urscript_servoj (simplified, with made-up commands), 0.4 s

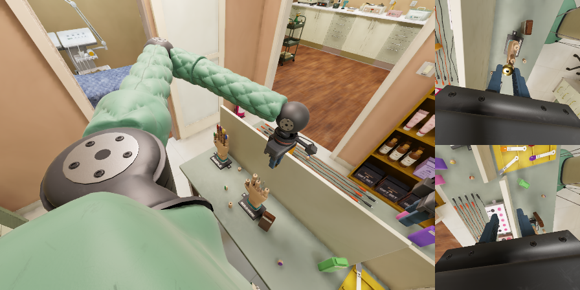R joints 91 43 -94 124 -92 86 -8, 613 -92 1224, 0 0 -100, -100 0 0, 38. L joints 88 65 -100 138 80 -82 -16, 515 254 1167, 0 0 -100, -100 0 0, 21. Torso joints 916. Base. Head 53 46. Camera 112 66 1676, 41 55 -72, 80 -60 -1
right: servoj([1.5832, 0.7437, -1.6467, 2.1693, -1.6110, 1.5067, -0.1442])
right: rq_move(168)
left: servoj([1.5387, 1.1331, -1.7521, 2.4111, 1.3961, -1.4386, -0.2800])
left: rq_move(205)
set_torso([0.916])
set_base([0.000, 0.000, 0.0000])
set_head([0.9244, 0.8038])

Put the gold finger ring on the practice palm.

right: servoj([1.5831, 0.7440, -1.6467, 2.1677, -1.6105, 1.5069, -0.1461])
left: servoj([1.4471, 1.1324, -1.8414, 2.4183, 1.2395, -1.3598, -0.2428])
left: rq_move(255)
set_base([0.000, 0.000, 0.0006])
set_head([0.9227, 0.8024])
